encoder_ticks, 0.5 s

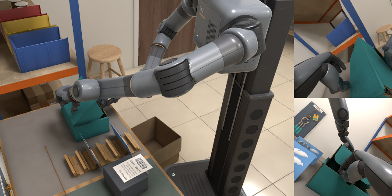R joints 16 42 -65 99 -66 -44 112, 527 -32 892, 66 21 -72, 69 20 69, 0, tips 16 47 121, 24 54 125, 6 51 124, -13 51 121. L joints 76 44 -99 85 70 -8 20, 666 -1 931, 16 -21 -97, -57 78 -26, 36, tips 17 -20 124, 26 -73 125, 6 -73 124, -13 -40 66. Torso joints 725. Base. Camera 567 981 1677, -18 -78 -60, -98 20 3
2233,2529,1303,3180,1303,1549,3324,0,16,47,121,24,54,125,6,51,124,-13,51,121,2915,2549,924,3018,2839,1961,2278,36,17,-20,124,26,-73,125,6,-73,124,-13,-40,66,725,0,0,2048

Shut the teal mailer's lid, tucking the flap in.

2234,2528,1303,3179,1310,1550,3318,0,20,67,112,23,38,118,6,44,120,-13,51,121,2800,2583,1062,3121,2626,1854,2393,36,17,-20,124,26,-73,125,6,-73,124,-13,-40,66,724,0,0,2048
